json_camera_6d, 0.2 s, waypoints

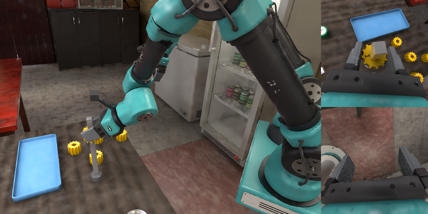R -40 -165 1059, -42 76 50, -42 -65 63, 94. L -219 75 693, -87 42 25, 4 -46 89, 49. Camera 602, 5 -88 -46
{"right": {"position": [-0.040, -0.165, 1.059], "rotation": [-0.805, -0.054, -0.590, -0.422, -0.647, 0.635], "gripper": 0.094}, "left": {"position": [-0.219, 0.075, 0.693], "rotation": [-0.484, -0.785, -0.387, 0.036, -0.460, 0.887], "gripper": 0.049}}

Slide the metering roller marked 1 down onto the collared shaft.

{"right": {"position": [-0.040, -0.165, 1.059], "rotation": [-0.805, -0.054, -0.590, -0.422, -0.647, 0.635], "gripper": 0.094}, "left": {"position": [-0.219, 0.087, 0.700], "rotation": [-0.371, -0.828, -0.420, 0.036, -0.465, 0.885], "gripper": 0.047}}
